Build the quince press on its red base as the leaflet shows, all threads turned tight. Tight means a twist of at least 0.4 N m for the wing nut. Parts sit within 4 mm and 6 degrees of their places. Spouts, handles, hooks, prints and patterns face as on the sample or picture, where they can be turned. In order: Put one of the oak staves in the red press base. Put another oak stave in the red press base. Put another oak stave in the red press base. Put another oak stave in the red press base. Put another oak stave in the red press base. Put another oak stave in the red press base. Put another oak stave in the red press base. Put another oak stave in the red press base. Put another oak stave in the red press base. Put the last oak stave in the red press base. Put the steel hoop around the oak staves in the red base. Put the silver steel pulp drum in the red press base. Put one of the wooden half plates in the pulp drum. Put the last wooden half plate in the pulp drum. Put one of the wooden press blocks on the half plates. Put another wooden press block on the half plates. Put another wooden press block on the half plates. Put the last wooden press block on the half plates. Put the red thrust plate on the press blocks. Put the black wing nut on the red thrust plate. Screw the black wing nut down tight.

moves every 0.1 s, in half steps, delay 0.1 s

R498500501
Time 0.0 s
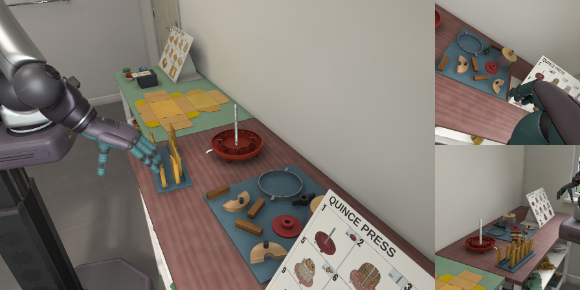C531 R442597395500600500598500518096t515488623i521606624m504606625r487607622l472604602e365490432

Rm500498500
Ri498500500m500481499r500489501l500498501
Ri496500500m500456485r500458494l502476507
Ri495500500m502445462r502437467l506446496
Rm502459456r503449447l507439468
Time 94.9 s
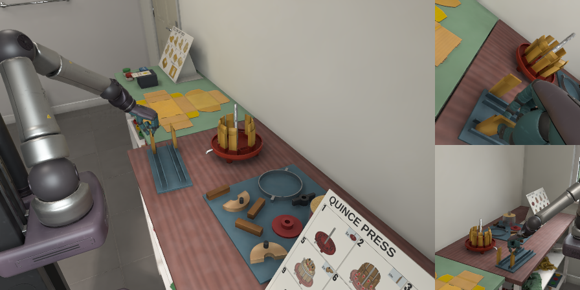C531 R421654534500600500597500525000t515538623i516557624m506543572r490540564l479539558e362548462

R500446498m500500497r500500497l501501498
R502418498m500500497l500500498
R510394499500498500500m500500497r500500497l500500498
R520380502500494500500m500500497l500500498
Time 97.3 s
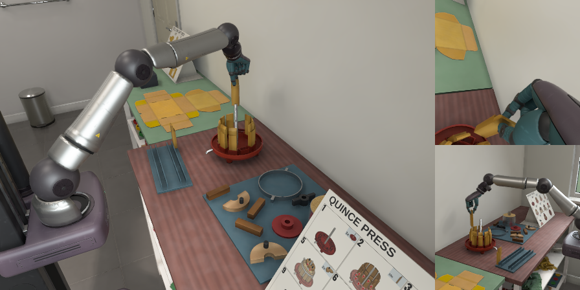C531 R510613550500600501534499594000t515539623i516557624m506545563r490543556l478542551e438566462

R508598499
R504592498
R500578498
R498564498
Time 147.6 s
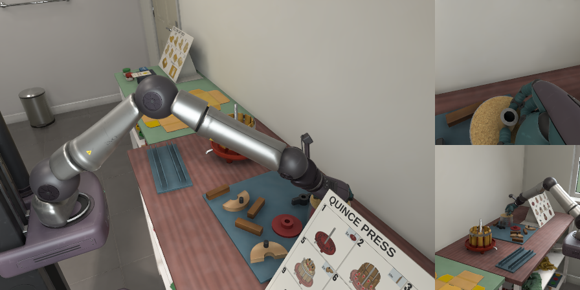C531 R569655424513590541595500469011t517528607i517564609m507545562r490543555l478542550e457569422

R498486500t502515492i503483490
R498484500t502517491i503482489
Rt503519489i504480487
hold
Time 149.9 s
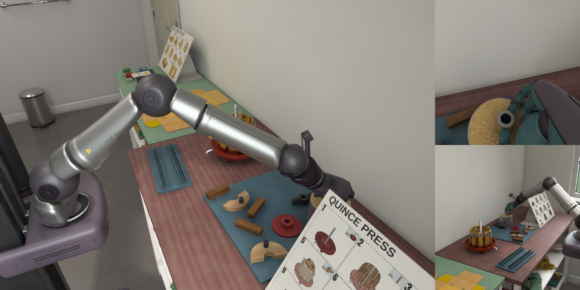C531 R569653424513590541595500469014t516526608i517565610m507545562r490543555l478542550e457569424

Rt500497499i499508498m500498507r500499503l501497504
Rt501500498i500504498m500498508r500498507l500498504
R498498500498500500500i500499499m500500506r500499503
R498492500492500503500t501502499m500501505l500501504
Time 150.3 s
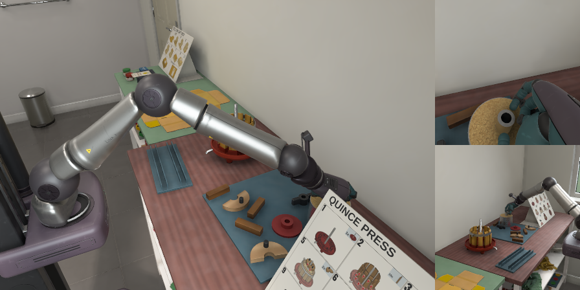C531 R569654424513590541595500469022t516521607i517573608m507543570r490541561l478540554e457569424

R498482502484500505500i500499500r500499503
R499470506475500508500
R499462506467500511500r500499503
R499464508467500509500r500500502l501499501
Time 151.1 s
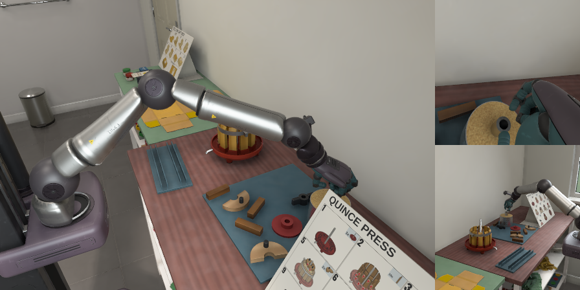C531 R569646425505598517595500469020t517523606i517572607m507544574r490540566l479540559e455571439

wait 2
R500498498
hold
Rt500499501i500501502m500500501
Rt501494509i500508511m499500512
Rt502483516i501521517m498514535
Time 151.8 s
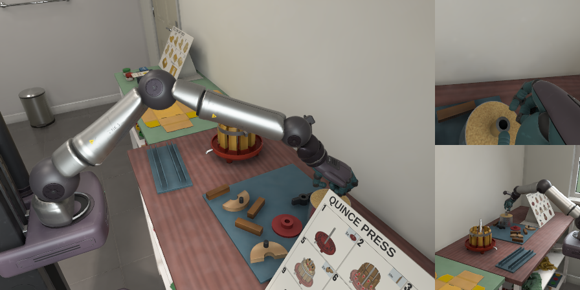C531 R569646425505598517595500469020t517523607i517572608m507544574r490540566l478539560e455572439

Rt499472515i505528513m499537546
Rt500473508i505521506m501557537
Rt499482501i506509501m502543518
Rt498492499i503505499m501526502
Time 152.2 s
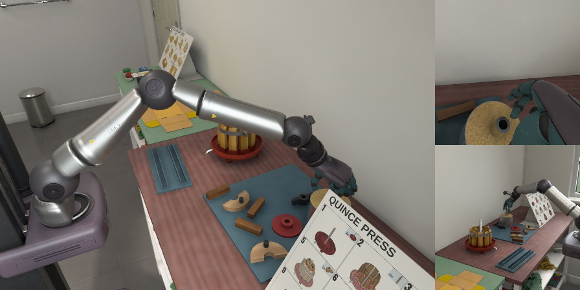C531 R569646425505598517595500469078t517496624i520601625m505578623r490540566l478539560e455572439

Ri502503499m500512499
Rm500507499
Rt499512501i500485501m500489500
Rm500489500
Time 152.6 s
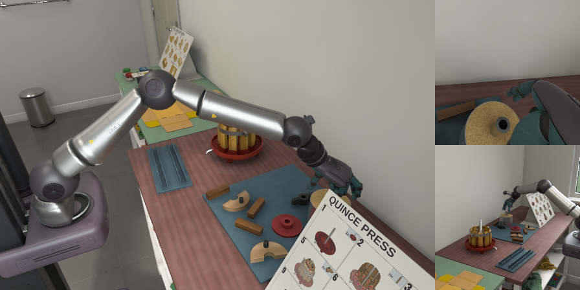C531 R569646425505598517595500469096t515488623i524606624m506606626r490540566l478539560e455572439

Rt500515501i500487501m500489500
Rt500512500i500489500m500488500
Rt500512500i500489500m500488500
Rt500512500i500490500m500488500
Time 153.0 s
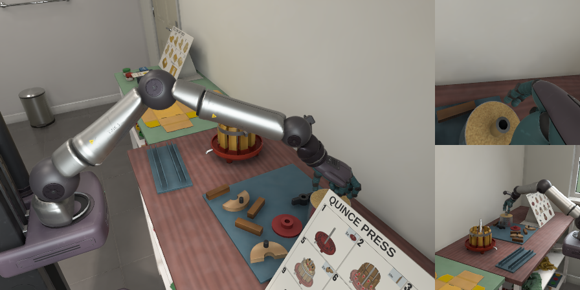C531 R569646425505598517595500469070t515504625i523588626m506591626r490540566l478539560e455572439

Rt500505500i500500499m500498500
Rt501518498i500493499m500492498r500500498l501501498
Rt500503500i500497500m500496500r500500501l501500500
Rt501511498i500491499m500492498r500500499l500500499
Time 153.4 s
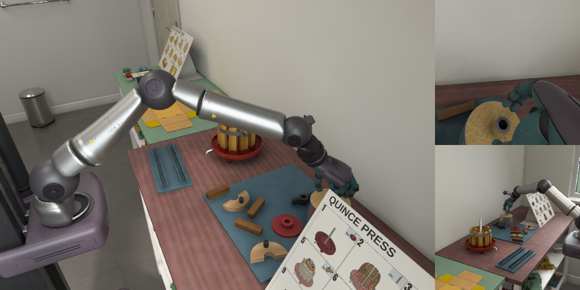C531 R569646425505598517595500469048t515517624i523579625m506581625r490540565l479539559e455572439

Rt500494501i500501501m500500501r500500501l500500501
Ri500502500
R498502498t500499500i500500501m500500501
R498510498t501515497i500492498m500493498r500500499l500500499
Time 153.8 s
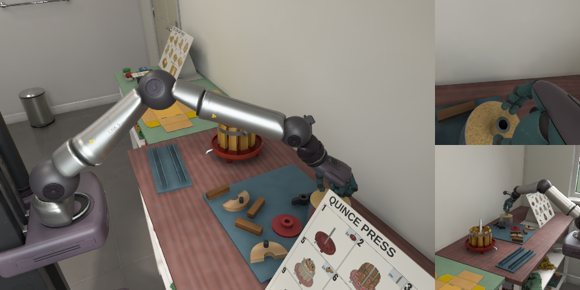C531 R569646425505598517595500469042t515519624i523576626m506576625r490540566l479539559e455572439

R498516498t500507499i500497499m500497499r499500500l501500500
R498520500t501519495i499490498m500490497r500500498l500500498
R498520500t499500501i500500501m500499501r500500501l500500501
R498520498t500511497i500494499m500495499r500500498l500500499
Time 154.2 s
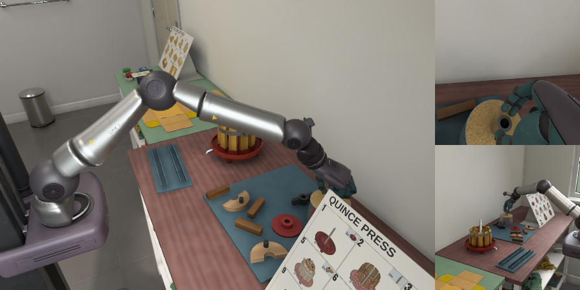C531 R569649425505598517595500469026t516529623i523570624m506571624r490540565l479539559e456572439

R500516496t499490502i501504501m500504502r500500501l500500501
Rt499489502m500503501r500500501
R498504498t499487502
R498500500t500496501
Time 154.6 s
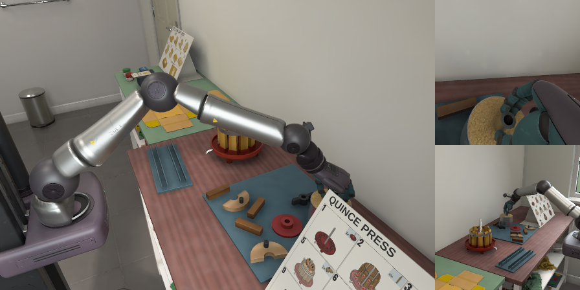C531 R569652425505598517595500469030t515525624i524569625m506570625r490540565l478539559e457573439

Rt500507500i500496500m500496500
Rt500508500
Rt500507499i500496500m500496500
Rt500506499i500496500m500496500
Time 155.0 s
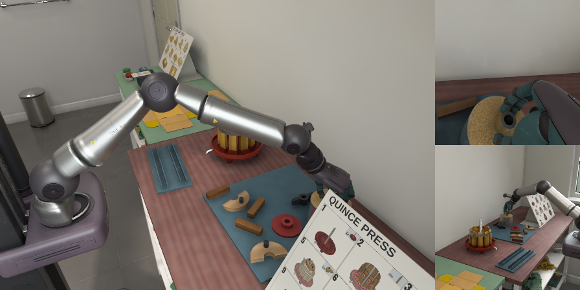C531 R569652425505598517595500469028t515525625i524568625m506568625r490540566l478539559e457573439

Rt500505500i500496500m500496500
Ri500496500m500495500
Rt500499500i499500500m500499500
Rt502515495i499493498m500493497r500500499l501500499
Rt504531487i498485495m499486493r500500497l501500497
Rt505540480i497480492m499480490
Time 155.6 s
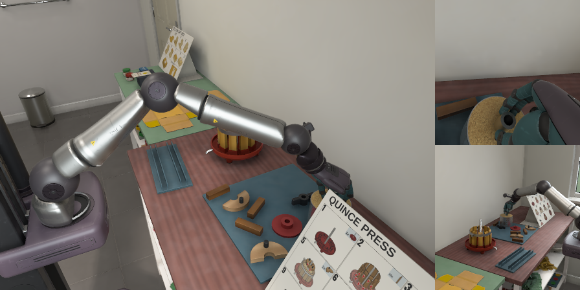C531 R569652425505598517595500469020t515530624i523564625m506565625r490540566l478539559e457573439

Rm499481491r500500497
Ri497479492m500480491r500500497l501501498
R498500498l501501498
Rr500500497l500500498
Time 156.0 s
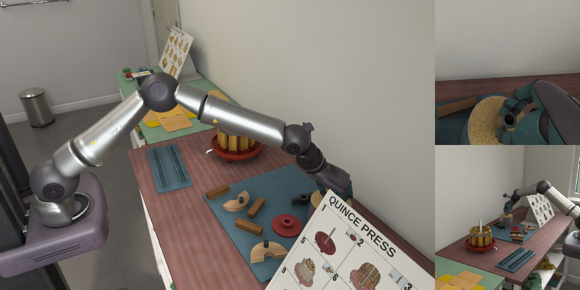C531 R569652425505598517595500469016t515532624i524563625m505564625r490540562l479540556e457573439

Rt504538480i495481492r500500497l500500498
hold
Rr500501498l500501498
R498502498
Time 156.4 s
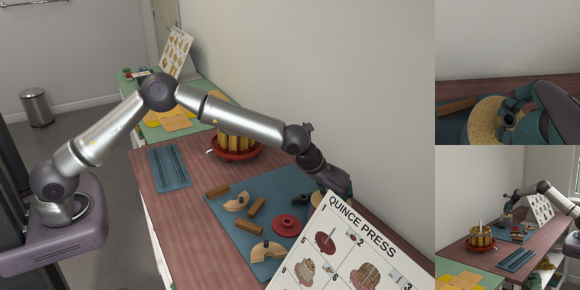C531 R569652425505598517595500469016t516532624i525561625m507564625r490540559l479540553e457573439

Rt503532485i496485494m498482492r500501498l500501498
Rt502527489i497487496m498485494r500501498
Rt503531486i496485494m498483492l500501499
Rt504535483i496482493m499481491r499502499
Rt505538480i496480491m500480490
Rt505538481
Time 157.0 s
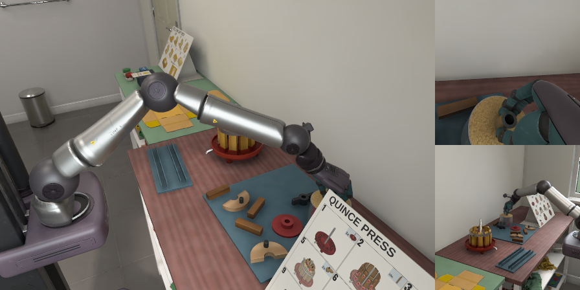C531 R569652425505598517595500469015t515532623i524562625m504564625r490542556l478542551e457573439

hold
R498500498
R498498498
R498496498
R500494498
R500492498
R498490498
hold
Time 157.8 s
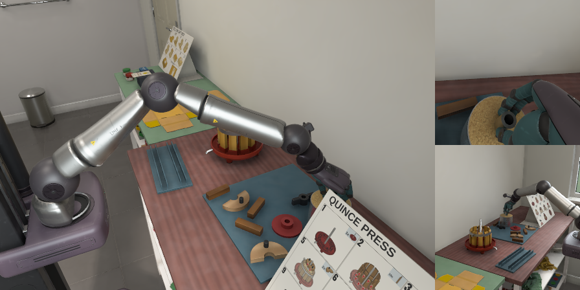C531 R569652425505598517595500469015t516532624i525561625m506564625r490543556l478542551e457573439

R498488498
R498486498
R498484498
R500482498
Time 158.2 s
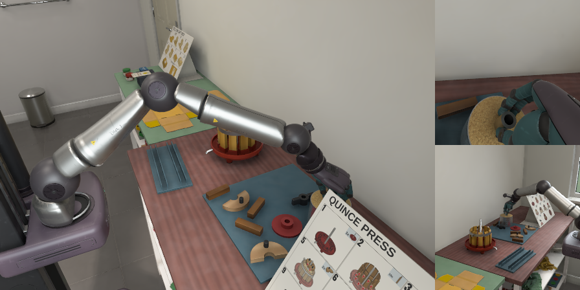C531 R569652425505599517595501469015t515532624i525561625m506564625r490543556l478542551e456573439

R500480498
hold
hold
hold
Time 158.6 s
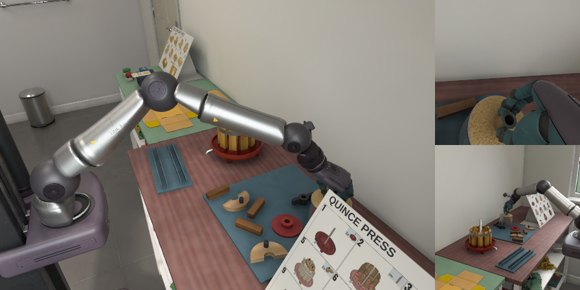C531 R569651425505598517595501469015t514532624i525561625m506565625r490543556l478542551e456573439

hold
R498486500498500500500
R498482500496500500500
R498482502494500501500
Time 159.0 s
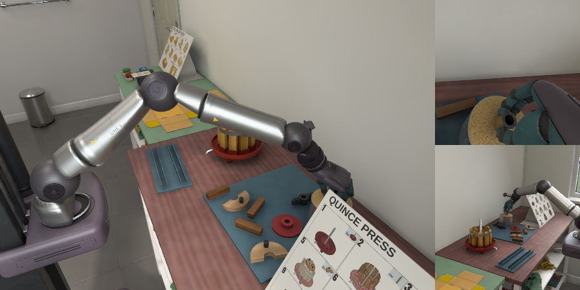C531 R569650425505599516595501469015t514533623i525561625m506565625r490543556l478542551e456573439

R496474500492500501500
R496474500492500501500t506537481m499478489
R498474500492500503500
hold
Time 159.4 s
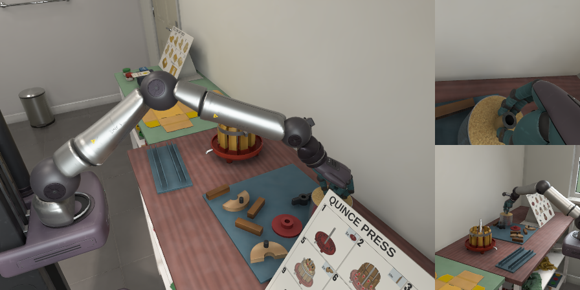C531 R569648425504599512595500469015t514533623i525561625m506565626r490543556l478542551e456573441

hold
hold
hold
R496488498500500498500
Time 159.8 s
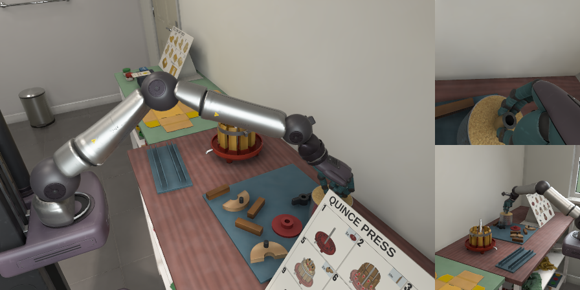C531 R569648425503599510595501469015t514533623i526561625m507565626r490543556l478542551e456573442

Rt507537481i495481492
R496486498
R498480498
R496470500
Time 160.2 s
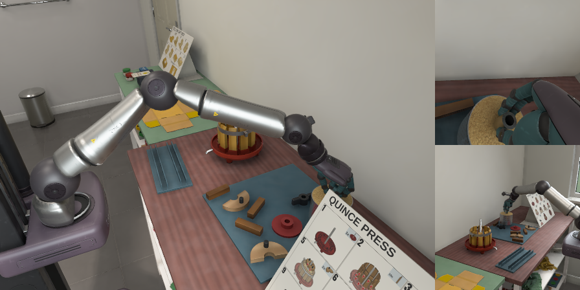C531 R569647425503599510595500469015t515532624i525561625m507565626r490543556l478542551e456573442

R496454500
R493440509
R483448516t503525486i497487495m499487495
R479446534t503523487i497485494m499495499
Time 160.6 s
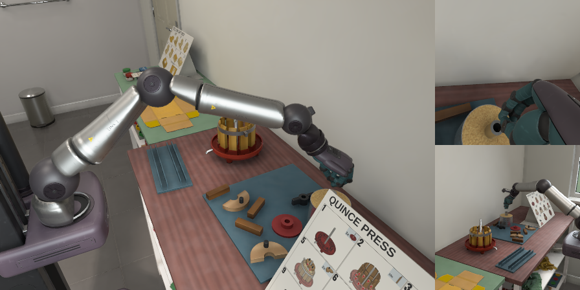C531 R569639426504599510595499469000t518548618i523555623m506547617r490543556l478542551e454571442

R469438551t497490506i501502502m500508508r500498510l501497509
R460426568t497492506i502500502m500506507
R455434573t498494505m501505506
R469456551t498499502i501496501m501501503
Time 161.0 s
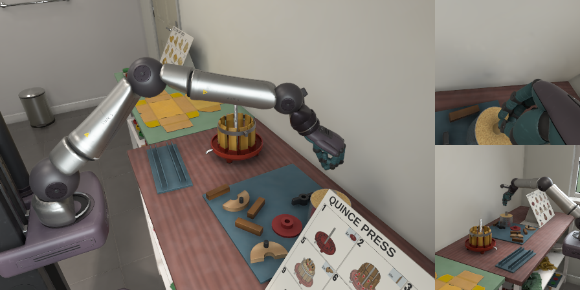C531 R564628435504599510595500469000t516543624i523557625m506551624r490541565l479539559e448566446

Ri500494500
Rt500507497i499496498m500497498
Rt501520492i498490496m499490495r500500498l500500498
Rt501515494i498494497m499493496r500500497l501500497
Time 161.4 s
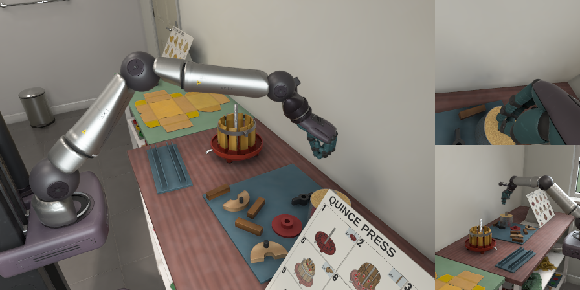C531 R561625440503599510595500469000t516543624i523553625m506551625r490541566l479539560e444563449

Rt500511496i499495498m499495497r500500498l501500498
R501492492t500501499i500502500m500503500
R506488481498500500500t500484501i501513501m500516501r500500502l500500501
R519500462496500500500t500475500i502522501m500525501l500500502
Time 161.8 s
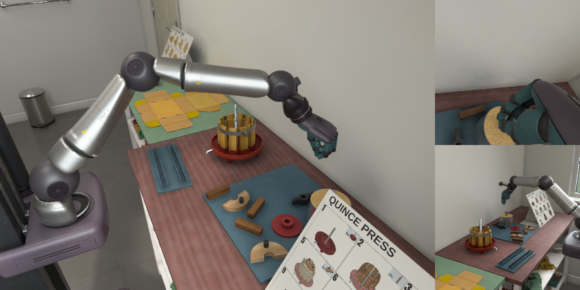C531 R561624439503599510595500469000t516544624i524554625m506552625r490541563l479539557e444563449

R527522447492500503500t499474500i500520500r500500502
R532548439492500503500t499484500i499512499
R531564441492500503500m500504499
R524572454494500501500
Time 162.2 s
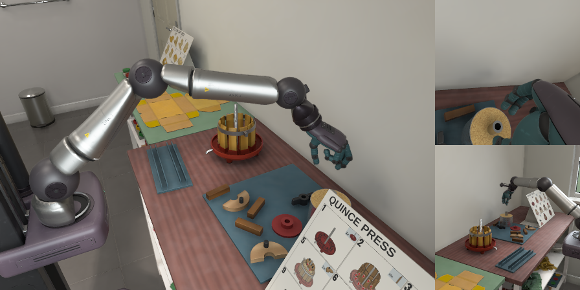C531 R566628431502600506595500469042t515518624i524576625m506575626r490541565l479539559e449566445

R515572466496500500500
R508560481
R503544490
R500524498
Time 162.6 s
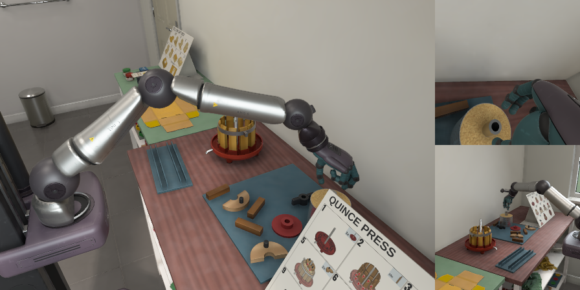C531 R569640425501600504595500469044t515517624i524576625m506576625r490541566l479539559e454572443

hold
hold
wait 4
R498498496
hold
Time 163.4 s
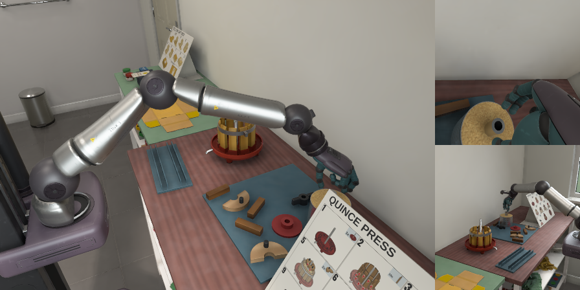C531 R569643425501600504595500469044t515517624i524576625m506576625r490541566l479539559e455573443

hold
hold
R498508500t500506500i500495500m500496500
R498518500
R498528500i500495500m500496500
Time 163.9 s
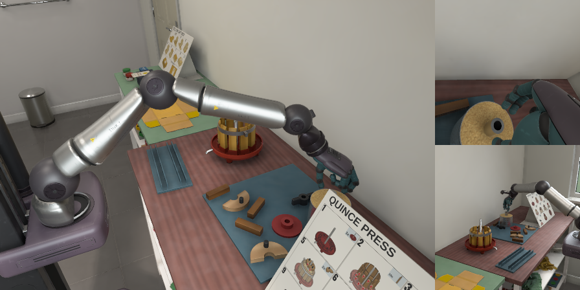C531 R569643425502600504595500469042t515518624i524575625m506575625r490541566l479539559e455573443

R498530500t500501500i499500500m500500501
R498528500t501509498i499496499m500496499r500500499l500500499
R496526500t500504500i500496500m500496500r500500501l500500501
R498518500t500504500m500495500l500500501
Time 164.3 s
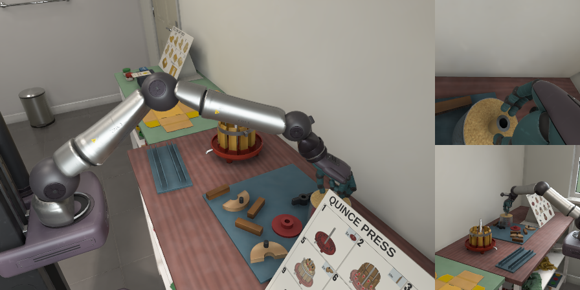C531 R569648425501600504595500469032t515524624i523571625m506572625r490541565l479539559e456575444

R498510498t499501501i501497501m500496501
R498504498t499503500i500496500m500495500
R498502498t500504500i500495500m500495500
R498502500t500504500i500494500m500494500
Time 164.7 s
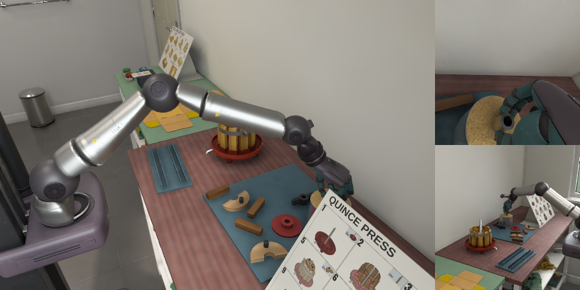C531 R569651425502600504595500469023t515528624i524566626m506566626r490541566l478539560e456576444

R498502500t501510498i499495499m500495498r500500499l500500499
Rt503526490i498488495m500488494r500500497l501500497
R496504500t505539481i497481492m499482490
R498504500t505540479i497480491m499481490r500500497l501501497
Rt504539480i496479492m499480491r500500497l501501497
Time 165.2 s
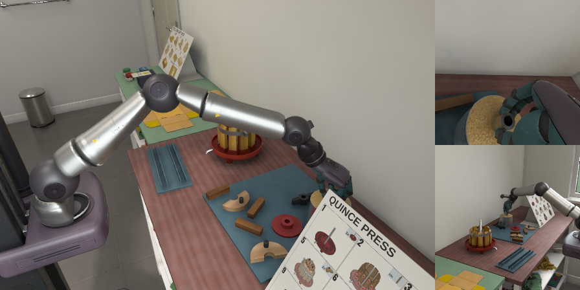C531 R569651425502600504595500469017t516531624i524563625m506563625r490541564l479539558e457576444

R500504498i496479492m500480490
Rr500500497l500500498
R498506498l500500498
Rr500501497l500500498
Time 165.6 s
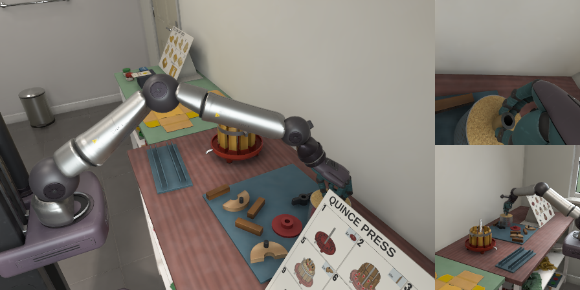C531 R569651425502600504595499469016t517531624i524563625m508564625r490541561l479540555e457576444

R498508498
Ri496480492r500501497l500501498
R498510498
hold
Ri496482492m496479490r500501499l500501499
R498512498
